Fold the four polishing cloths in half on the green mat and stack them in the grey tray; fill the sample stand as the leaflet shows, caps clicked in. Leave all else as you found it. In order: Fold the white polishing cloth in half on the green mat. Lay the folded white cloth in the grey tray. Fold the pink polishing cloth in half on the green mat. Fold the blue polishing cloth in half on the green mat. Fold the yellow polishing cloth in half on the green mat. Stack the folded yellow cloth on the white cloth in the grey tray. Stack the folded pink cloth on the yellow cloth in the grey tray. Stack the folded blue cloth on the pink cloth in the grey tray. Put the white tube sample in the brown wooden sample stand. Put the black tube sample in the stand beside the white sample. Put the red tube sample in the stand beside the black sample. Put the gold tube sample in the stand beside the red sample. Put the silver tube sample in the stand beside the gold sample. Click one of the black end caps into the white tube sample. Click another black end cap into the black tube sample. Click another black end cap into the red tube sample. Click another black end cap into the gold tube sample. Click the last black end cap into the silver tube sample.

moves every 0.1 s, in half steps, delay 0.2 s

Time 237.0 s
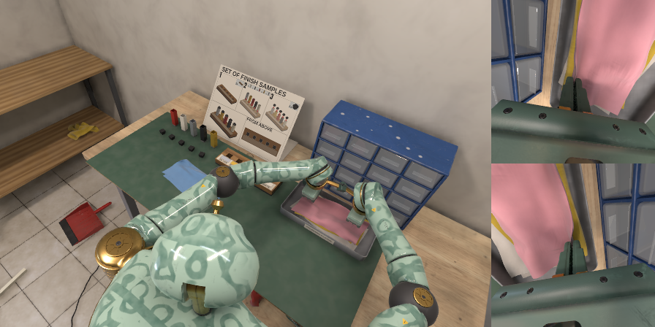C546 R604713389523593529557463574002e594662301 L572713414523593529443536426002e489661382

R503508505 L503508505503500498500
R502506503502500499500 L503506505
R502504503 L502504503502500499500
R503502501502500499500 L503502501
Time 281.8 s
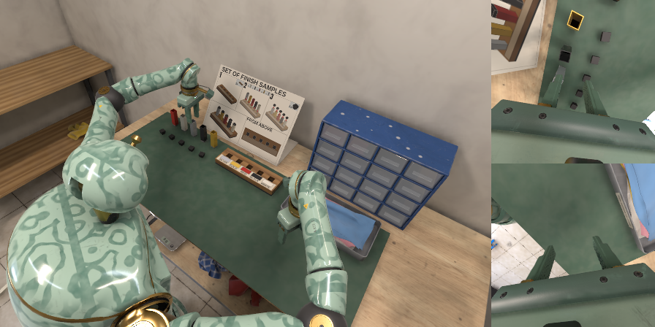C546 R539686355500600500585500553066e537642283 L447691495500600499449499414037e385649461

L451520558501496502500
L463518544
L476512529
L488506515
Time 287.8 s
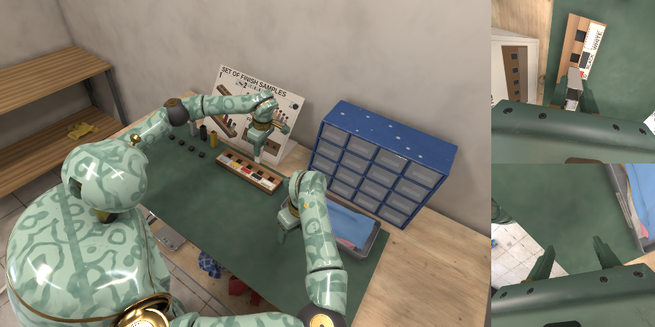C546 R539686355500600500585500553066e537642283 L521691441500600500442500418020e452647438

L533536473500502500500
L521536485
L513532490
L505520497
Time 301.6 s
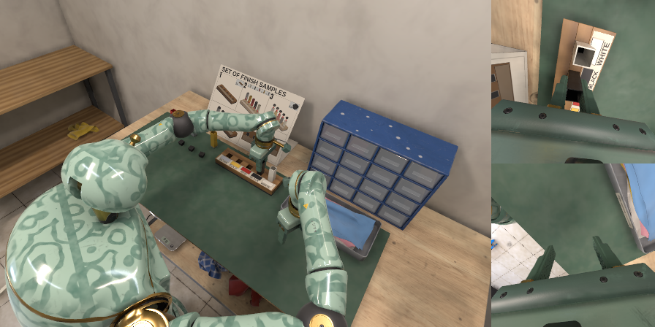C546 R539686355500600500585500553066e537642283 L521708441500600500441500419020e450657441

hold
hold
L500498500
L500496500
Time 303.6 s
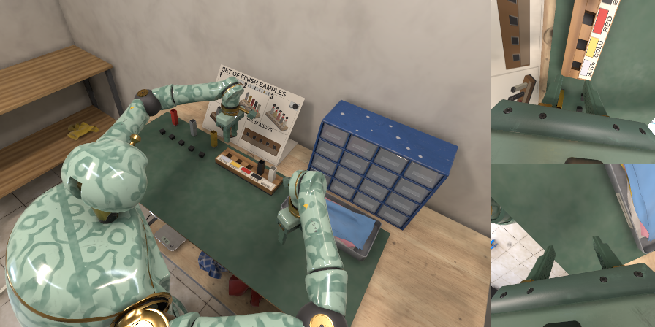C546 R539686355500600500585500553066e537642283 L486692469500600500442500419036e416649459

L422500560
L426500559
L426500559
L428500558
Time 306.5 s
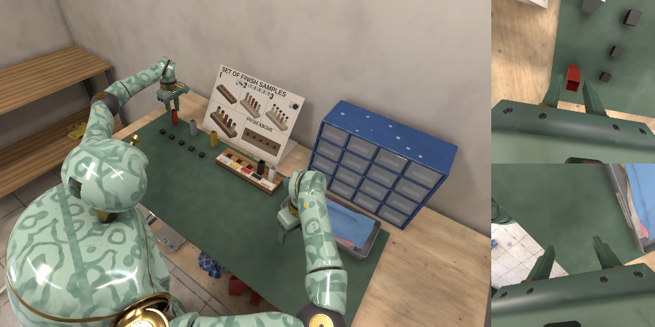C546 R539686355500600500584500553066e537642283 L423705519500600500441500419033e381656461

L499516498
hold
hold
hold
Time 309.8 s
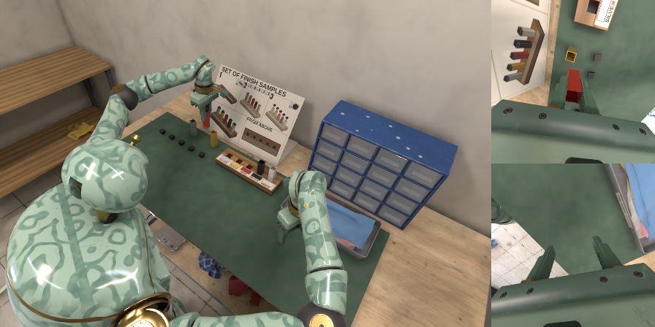C546 R539686355500600500585500553066e537642283 L469684483500600500442500419020e404646461

L577506434
L579510433
L579512433497502499500
L577516434
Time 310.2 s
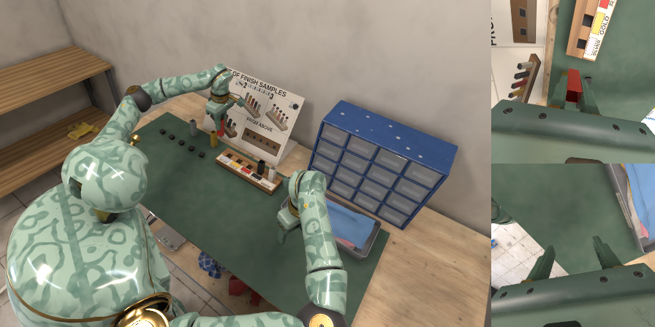C546 R539686355500600500585500553066e537642283 L485685470500600500441500419020e417647458

L573520436
L566526443
L559528450
L548536459
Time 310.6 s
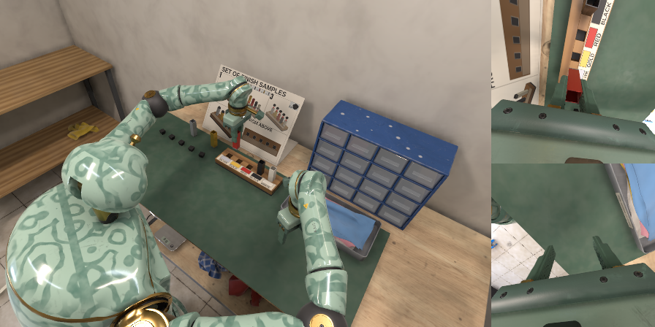C546 R539686355500600500585500553066e537642283 L500689456499600499441499419020e432649453

L536542471
L522540482
L513534490
L504520495
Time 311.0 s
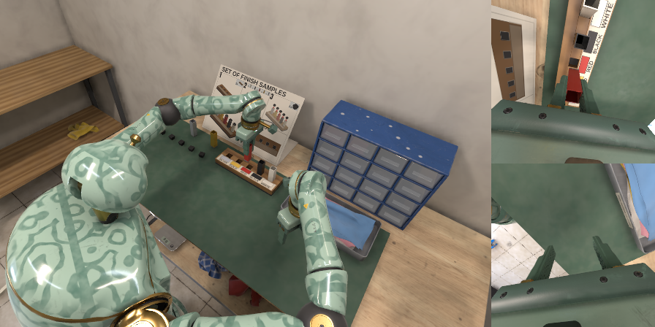C546 R539686355500600500585500553066e537642283 L510697449500600499441499419020e439653449

hold
hold
hold
hold
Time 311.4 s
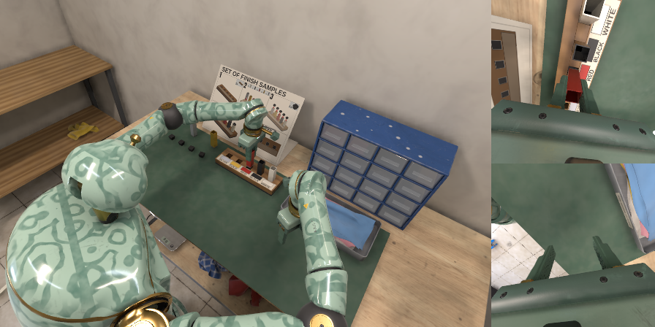C546 R539686355500600500585500553066e537642283 L511701448500600499441499419020e440655449

hold
L498500501
L498502501
L498504501
L500506500
L499508498
L499508498
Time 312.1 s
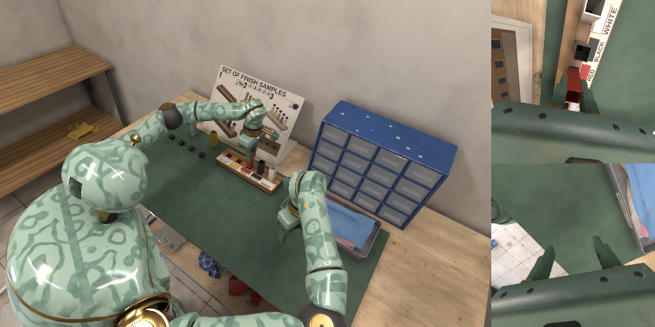C546 R539686355500600500585500553066e537642283 L511702448500600499441499419020e440656449

L498508501
L498510501
L499510498
L499510498
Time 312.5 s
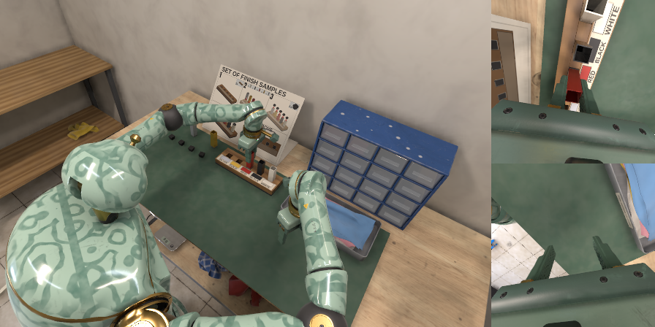C546 R539686355500600500585500553066e537642283 L511704448500600499441499419020e439657450

L499508498
L499508498
L500510500
L498510501
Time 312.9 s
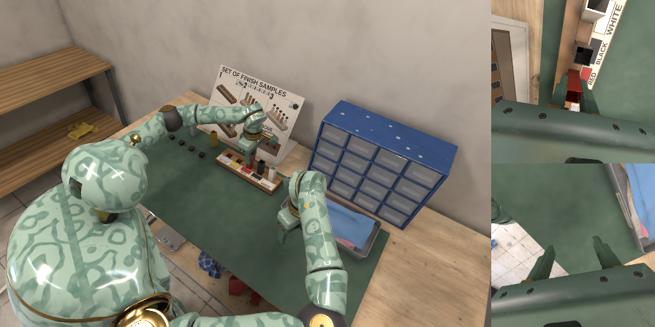C546 R539686355500600500585500553066e537642283 L511706448500600499441499419020e439658450

L500510500
L499508498
L499498498
hold
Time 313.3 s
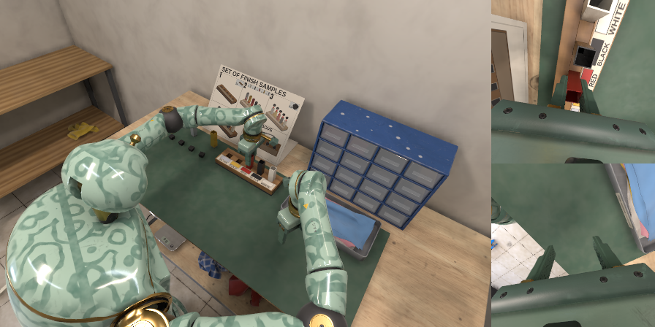C546 R539686355500600500584500553066e537642283 L511708448500600500441500419020e439659450

hold
hold
hold
hold
L500500500500500500513
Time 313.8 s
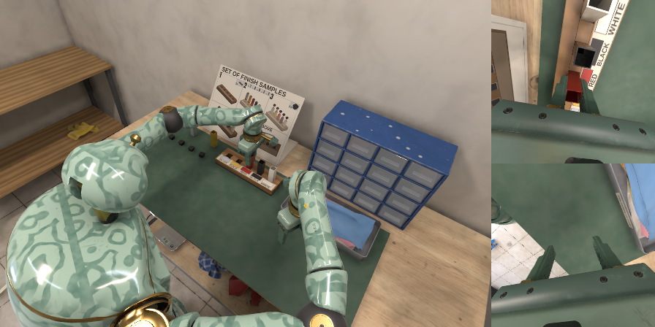C546 R539686355500600500585500553066e537642283 L511708448500600499441499419020e439659450

hold
L499498498
L497488499
L497472499500500500503
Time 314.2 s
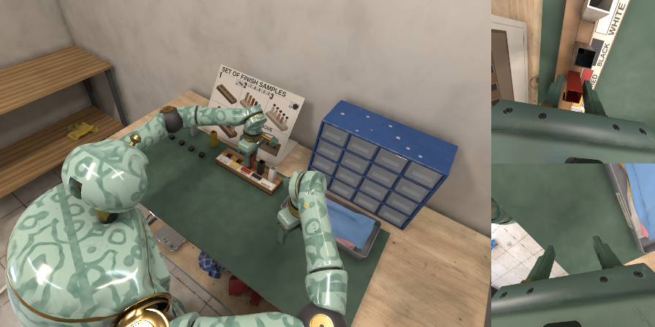C546 R539686355500600500585500553066e537642283 L511708448500600499441499419033e439659450

L497450502
L491432505
L475434520
L455450537
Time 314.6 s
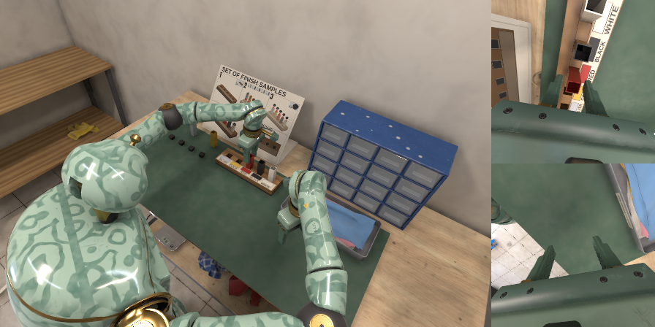C546 R539686355500600500585500553066e537642283 L510699449500600499441499419036e439654450

L437472555500502500500
L428488566502504499500
L422498569500506500500
L423500570
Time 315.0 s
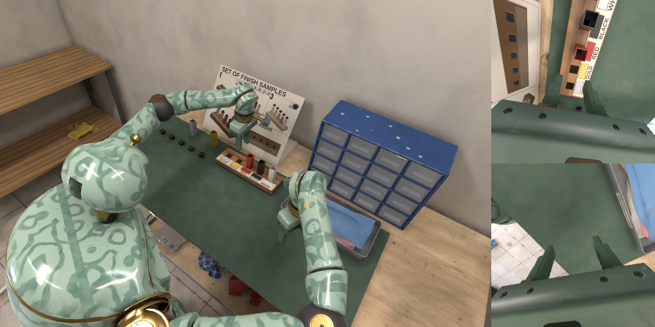C546 R539686355500600500584500553066e537642283 L499692459501600500440500420036e428650455

L428502570501504502500
L430508569503504501500
L431514563503504501500
L434516557
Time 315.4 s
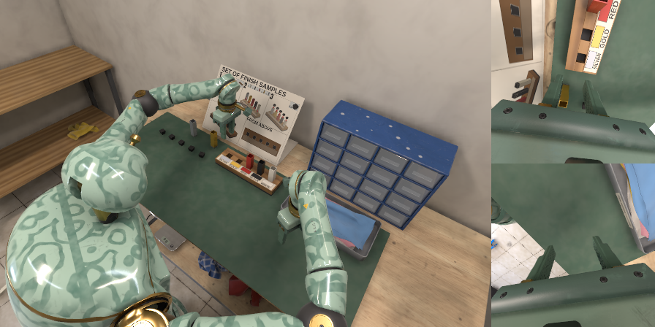C546 R539686355500600500585500553066e537642283 L482693475500600500437500422036e414650460

L446514542500502500500
L461512528
L479506515
L491502505
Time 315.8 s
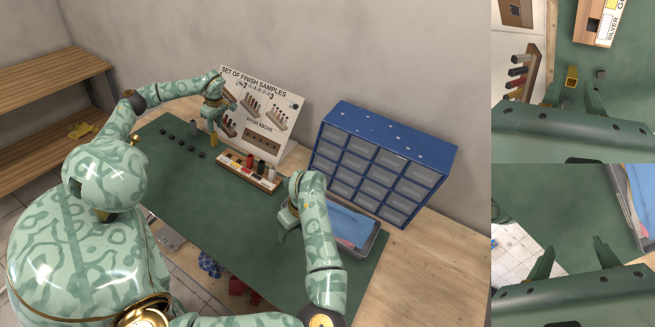C546 R539686355500600500585500553066e537642283 L472696483501600500436500423036e404652462

hold
hold
L500504500
L500510500
L502520499
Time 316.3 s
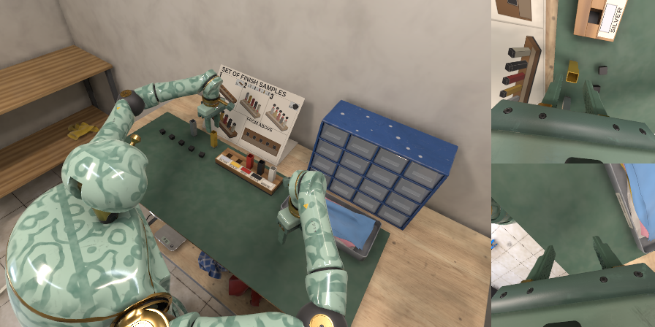C546 R539686355500600500585500553066e537642283 L471697484500600500436500423036e404652462

L502526499501502502500
L502532499
L500534500500500500497
L499536498
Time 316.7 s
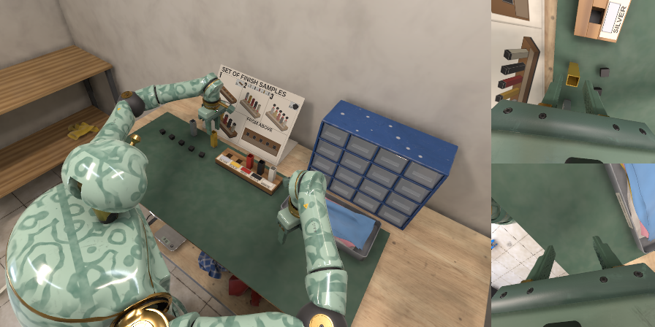C546 R539686355500600500585500553066e537642283 L472701484500600500435500424036e404655462

L500532500
L500524500
L499514498
L499506498
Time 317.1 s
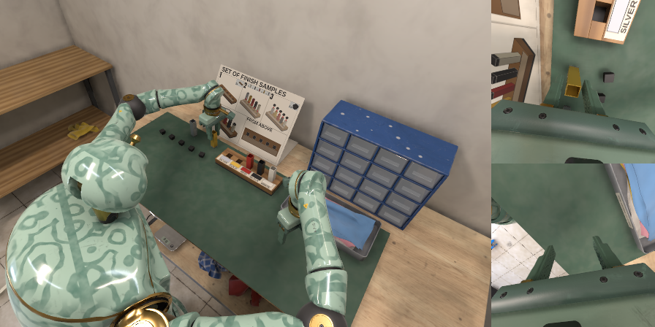C546 R539686355500600500585500553066e537642283 L472708484500600500435500424033e404658462

hold
hold
L499498498500500500481
hold
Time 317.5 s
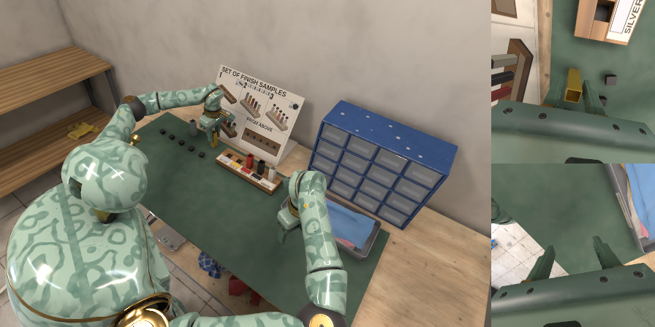C546 R539686355500600500585500553066e537642283 L472710484500600500435500424033e404658462

hold
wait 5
L500486500
L502472499
L510454489
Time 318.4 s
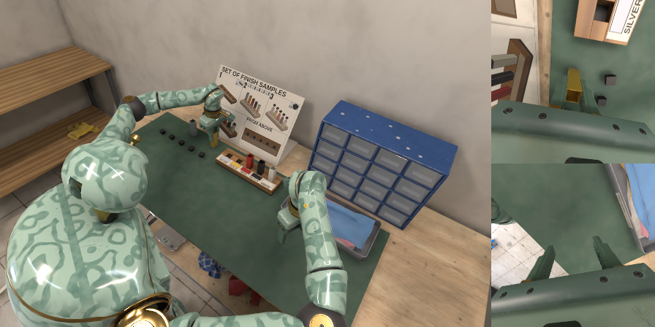C546 R539686355500600500585500553066e537642283 L472710484500600500436500424020e404658462

L520446476
L535452462500498500500
L549466449500496500500
L558480441500496500500
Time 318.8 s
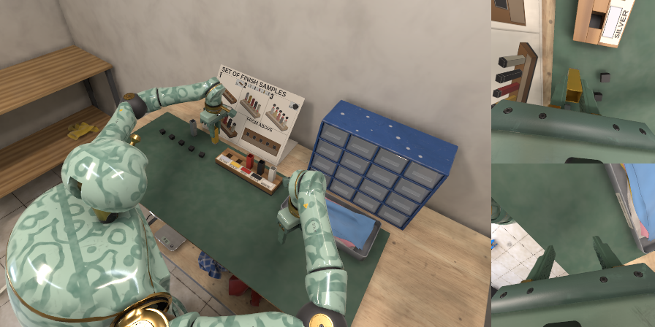C546 R539686355500600500585500553066e537642283 L475700481500600500436500423020e407654461

L560488437500496500500
L559498436497494499500
L558504434497494499500
L555510440499496498500
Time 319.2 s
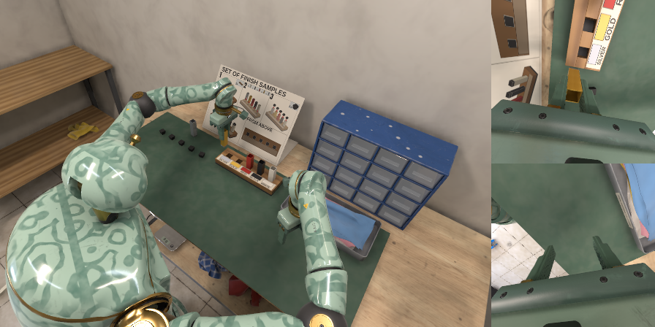C546 R539686355500600500585500553066e537642283 L487697469499600501438500421020e418653459

L550516451500496500500
L537518465
L524516478
L510510489
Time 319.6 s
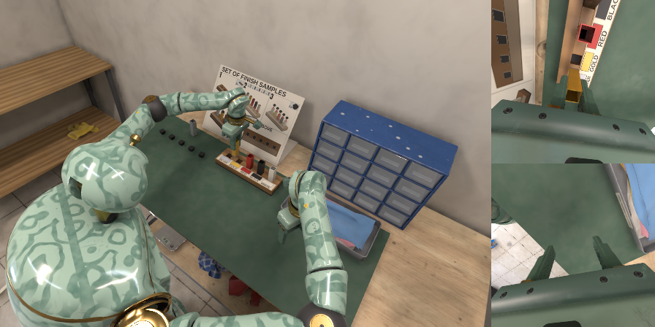C546 R539686355500600500585500553066e537642283 L498700458499600500441499419020e428654456

L502502496
hold
hold
hold
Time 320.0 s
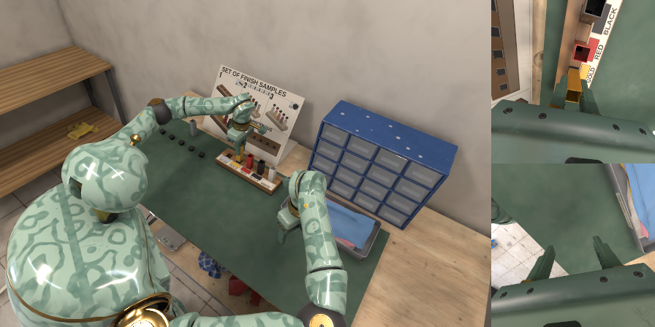C546 R539686355500600500585500553066e537642283 L500701456500600500441499419020e429655455

L498500501
L500502500
L500504500
L499506498
L499508498
L499510498
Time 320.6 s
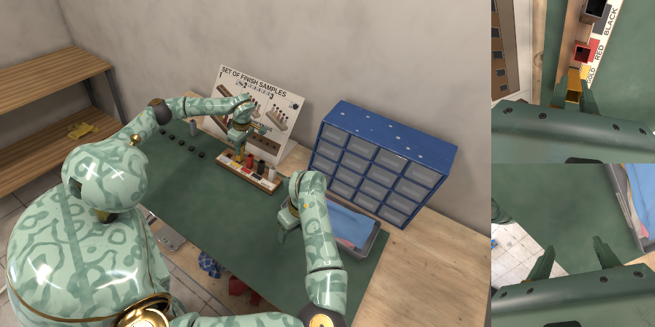C546 R539686355500600500585500553066e537642283 L501702456499600500441499419020e429656455

L500510500
L500510500
L498508501
L497508499
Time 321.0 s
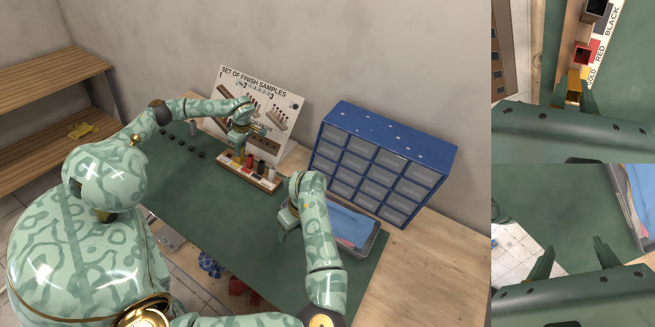C546 R539686355500600500585500553066e537642283 L501704456500600500441499419020e429657455

L499508498
L499510498
L500510500
L500510500
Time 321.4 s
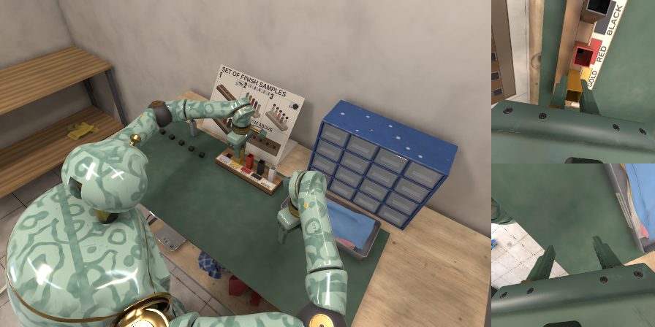C546 R539686355500600500585500553066e537642283 L501706456500600500441499419020e429658455

L499510498
L497510499
L500498500
hold
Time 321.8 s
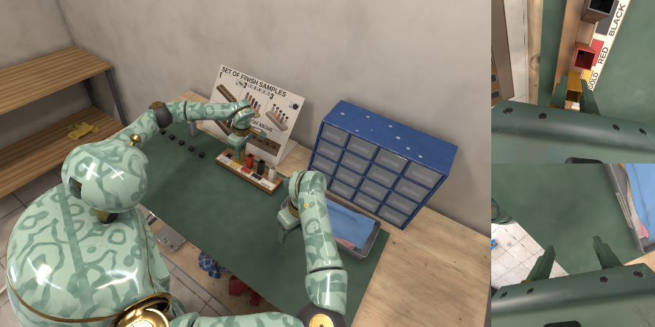C546 R539686355500600500585500553066e537642283 L501708456500600500441500419020e429659455

hold
hold
hold
hold
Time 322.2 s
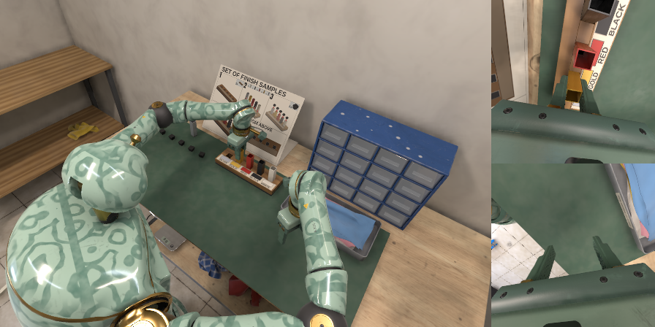C546 R539686355500600500585500553066e537642283 L501708456499600500441499419020e429659455

L497500499502500499513
hold
hold
hold
L500494500
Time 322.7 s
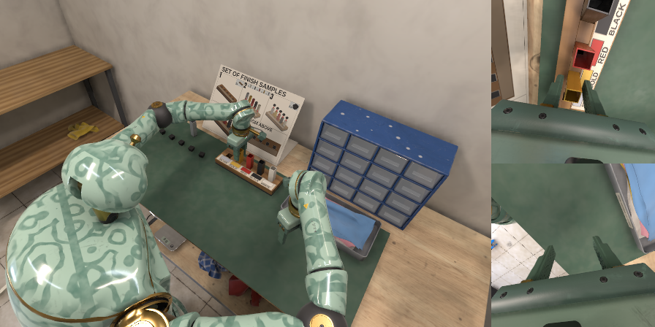C546 R539686355500600500585500553066e537642283 L500708456500600500441500419033e429659455

L499480498
L497464499499500498503
L494442501
L487432510500500500503
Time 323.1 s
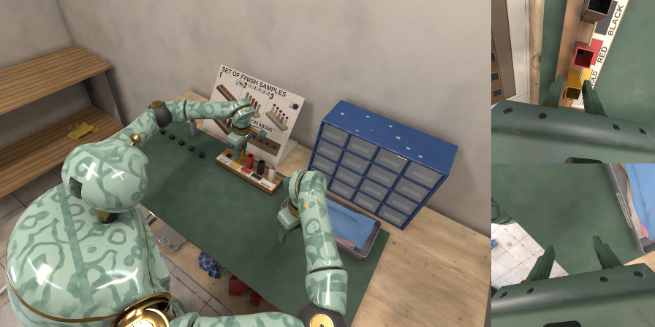C546 R539686355500600500585500553066e537642283 L500704456500600500441500419034e429657455

L469440526
L450460540500502500500
L436480553500504500500
L429492560500506500500
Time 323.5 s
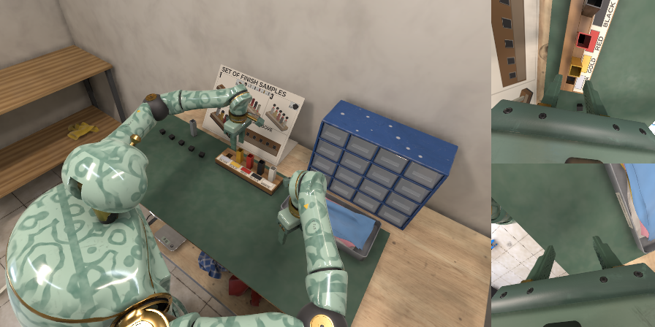C546 R539686355500600500585500553066e537642283 L495693461501600500441500420037e424650457

L424498563
L422498564501504502500
L423500566501506502500
L425500565500506500500
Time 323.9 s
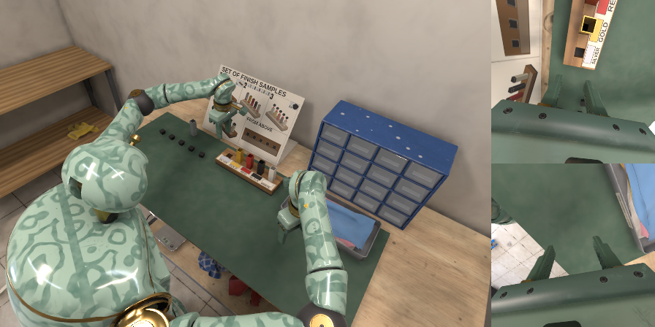C546 R539686355500600500585500553066e537642283 L480692474501600500438500422037e410650461

L427502564500504500500
L428506563501504502500
L431508563501506502500
L432510561500506500500
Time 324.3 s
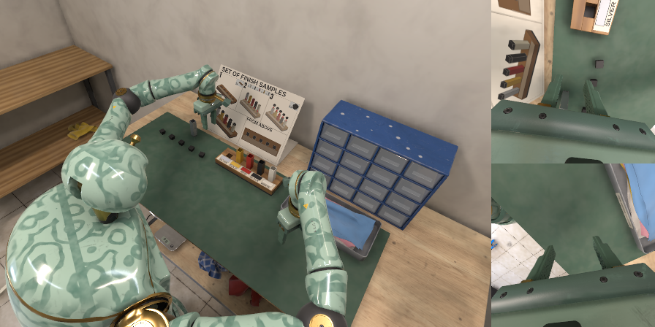C546 R539686355500600500585500553066e537642283 L464693487501600500435500424037e398651462

L433512555
L439512547502502499500
L455512534
L470510521
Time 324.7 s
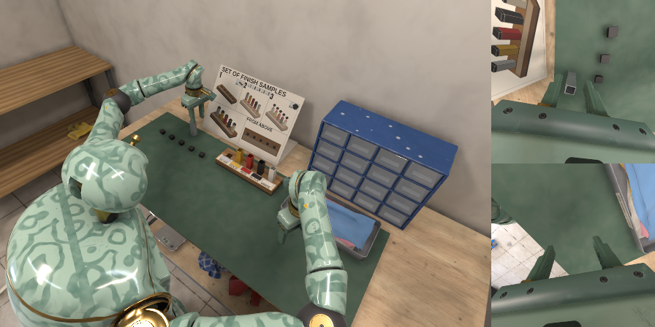C546 R539686355500600500585500553066e537642283 L451695499501600500433500426037e390652462

L486504508
hold
hold
hold
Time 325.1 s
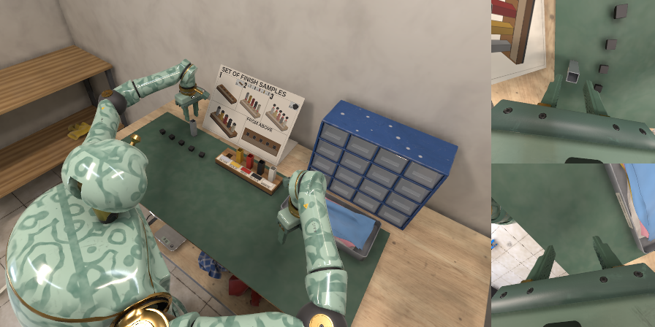C546 R539686355500600500585500553066e537642283 L447697502501600500432501426037e388653462

L500504500
L502510499501502502500
L502520499499504503500
L502528499499506503497
L501534497
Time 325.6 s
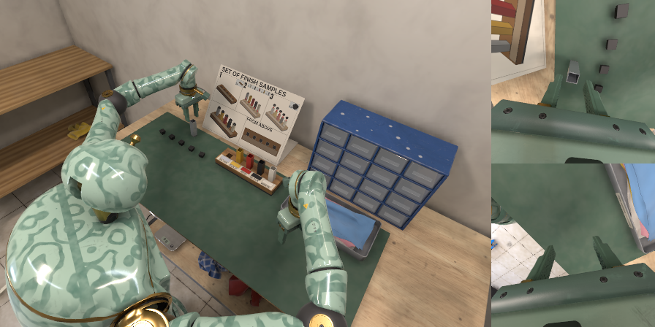C546 R539686355500600500585500553066e537642283 L447698502500600500432500427037e388653462

L501534497500500500497
L499534498
L500530500
L500522500
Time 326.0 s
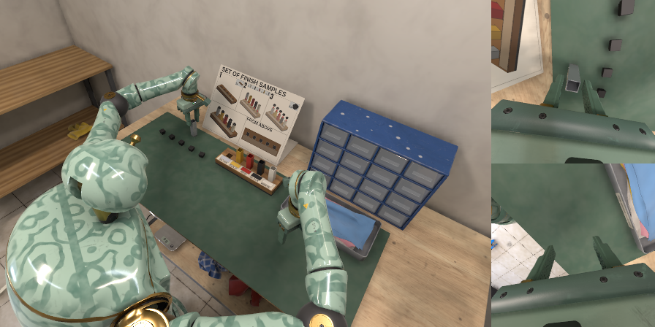C546 R539686355500600500584500553066e537642283 L448705502499600500431499428033e388656462

L497514499
L497506499
L499502498
hold
